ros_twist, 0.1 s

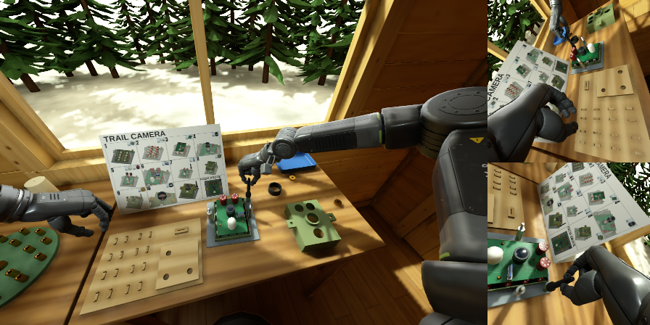R 505 -132 112, 0 0 -100, 64 77 0, 1, tips 15 35 124, 16 57 126, 7 45 63, -11 43 56, -22 42 51. L 379 289 172, 0 1 -100, -51 86 1, 13, tips 15 -33 125, 24 -61 126, 7 -61 126, -10 -41 66, -22 -39 59. Base. Camera 95 -18 567, 74 -17 -65, -22 -98 1

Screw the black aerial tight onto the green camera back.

right_twist: {linear: {x: 0.000, y: 0.004, z: -0.005}, angular: {x: -0.01, y: -0.02, z: -0.92}}
right_gripper: {position: 0.000}
right_thumb: {thumb_x: 0.000, thumb_y: 0.000, thumb_z: 0.000}
right_index: {index_x: 0.000, index_y: 0.000, index_z: 0.000}
right_middle: {middle_x: 0.000, middle_y: 0.000, middle_z: 0.000}
right_ring: {ring_x: 0.000, ring_y: 0.000, ring_z: 0.000}
right_little: {little_x: 0.000, little_y: 0.000, little_z: 0.000}
left_twist: {linear: {x: 0.003, y: 0.005, z: -0.003}, angular: {x: 0.00, y: 0.00, z: 0.00}}
left_gripper: {position: 0.012}
left_thumb: {thumb_x: 0.000, thumb_y: 0.000, thumb_z: 0.000}
left_index: {index_x: 0.000, index_y: 0.000, index_z: 0.000}
left_middle: {middle_x: 0.000, middle_y: 0.000, middle_z: 0.000}
left_ring: {ring_x: 0.000, ring_y: 0.000, ring_z: 0.000}
left_little: {little_x: 0.000, little_y: 0.000, little_z: 0.000}
cmd_vel: {linear: {x: 0.000, y: 0.000}, angular: {z: 0.00}}
